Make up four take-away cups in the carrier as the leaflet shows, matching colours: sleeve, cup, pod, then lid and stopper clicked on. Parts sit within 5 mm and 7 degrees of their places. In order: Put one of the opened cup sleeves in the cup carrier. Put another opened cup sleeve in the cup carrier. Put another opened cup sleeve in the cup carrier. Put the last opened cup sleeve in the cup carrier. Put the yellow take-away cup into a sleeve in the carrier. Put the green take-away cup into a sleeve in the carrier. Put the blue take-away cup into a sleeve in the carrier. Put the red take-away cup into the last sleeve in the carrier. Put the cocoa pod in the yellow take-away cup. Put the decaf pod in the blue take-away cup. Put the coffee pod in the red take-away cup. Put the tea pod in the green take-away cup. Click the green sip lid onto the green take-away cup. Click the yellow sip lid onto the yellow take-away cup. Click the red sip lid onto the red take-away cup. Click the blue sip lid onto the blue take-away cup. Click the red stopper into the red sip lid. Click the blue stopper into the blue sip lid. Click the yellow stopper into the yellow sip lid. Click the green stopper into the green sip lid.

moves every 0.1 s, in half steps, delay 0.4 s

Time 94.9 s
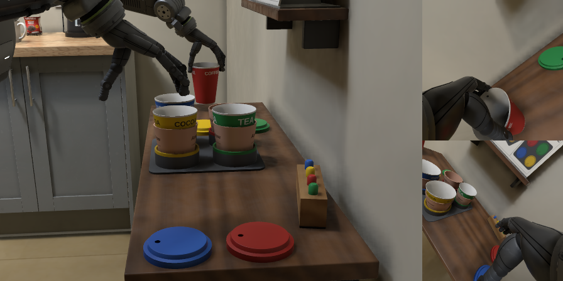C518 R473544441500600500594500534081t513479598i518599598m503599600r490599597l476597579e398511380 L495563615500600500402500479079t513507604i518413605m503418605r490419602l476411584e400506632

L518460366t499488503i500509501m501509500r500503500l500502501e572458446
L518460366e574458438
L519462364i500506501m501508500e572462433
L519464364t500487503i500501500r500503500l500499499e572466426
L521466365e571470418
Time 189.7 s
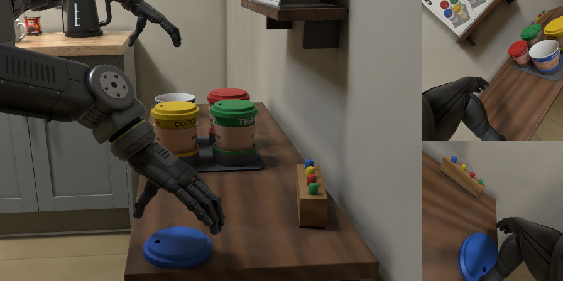C518 R487584413501600500595499469081t513479597i518600598m503601599r490601595l476598578e403515382 L461545590500600500402500518080t513523596i518398596m503398597r489398595l477403578e377511637

R500524500
R497536501
R497542501499500502500
R497538501
R498532499
hold
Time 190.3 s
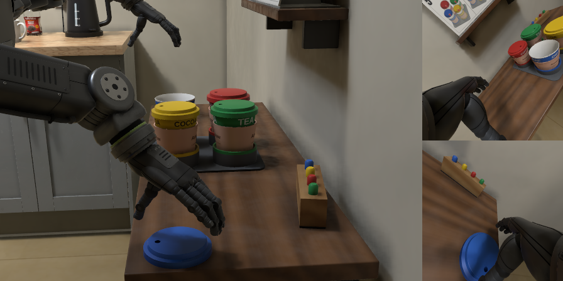C518 R487585413501600500595499469081t513479597i518600598m503601599r490601595l476598578e404515382 L461545590500600500402500518080t513523596i518398596m503398597r489398595l477403578e377511637

R498508499
hold
Rt500502501i500497502m500497502r500499501l500498502
Rt500508504i500491505m500492505r500493505l500493506
Rt500512506i500488507m500488506r500490507l500490508
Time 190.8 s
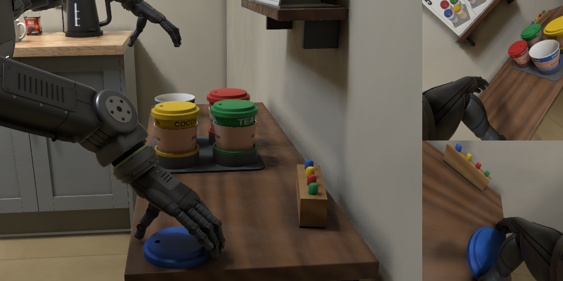C518 R487593413500600499595499469081t513479597i518600598m503601599r490601595l476598578e407516383 L461545590500600500402500518080t513523596i518398596m503398597r489398595l477403578e377511637

Ri500488506m500488505r500489506l501490507
R497500501t500506503i500495503m500493503r500495503
Rt500493496i500500499m500494502r500494501l500496502
R497504501502500501500m500494501
hold
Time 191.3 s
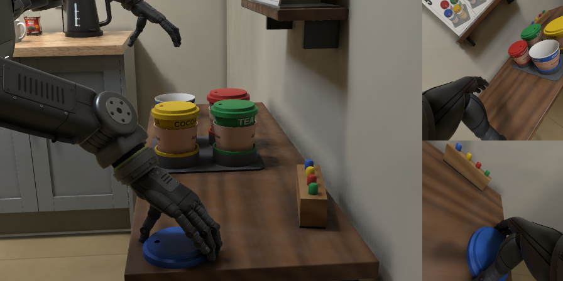C518 R487593413501600499595499469081t512486601i518592603m503595603r490594601l476590584e407516383 L461545590500600500402500518080t513523596i518398596m503398597r489398595l477403578e377511637

Ri500502499l500501500
Rt500499499l500502499
Rt500498498m501495501l500501500
Rt500497498l501499501
Ri500499500m501500500
